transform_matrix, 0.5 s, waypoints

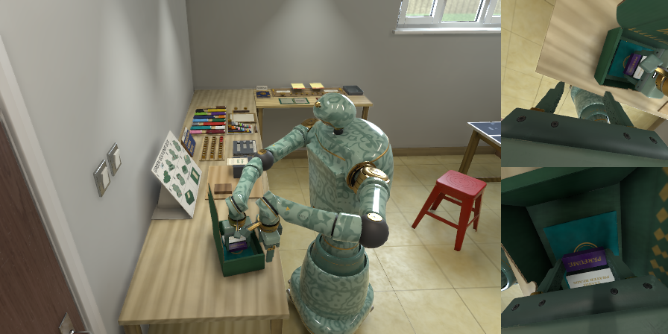R 552 104 41, 1 -2 -100, 100 -1 1, 72. L 500 292 182, 0 -17 -99, -1 -99 17, 72. Base. Camera 780 1081 990, -24 -83 -50, -96 28 0
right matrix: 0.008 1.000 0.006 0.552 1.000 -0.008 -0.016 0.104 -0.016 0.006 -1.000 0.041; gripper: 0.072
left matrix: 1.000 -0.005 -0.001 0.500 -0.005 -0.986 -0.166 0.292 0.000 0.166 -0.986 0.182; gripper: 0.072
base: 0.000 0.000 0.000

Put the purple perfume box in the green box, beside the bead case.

right matrix: 0.008 1.000 0.005 0.553 1.000 -0.008 -0.017 0.103 -0.017 0.006 -1.000 0.038; gripper: 0.087
left matrix: 1.000 -0.006 0.000 0.500 -0.006 -0.986 -0.168 0.292 0.001 0.168 -0.986 0.182
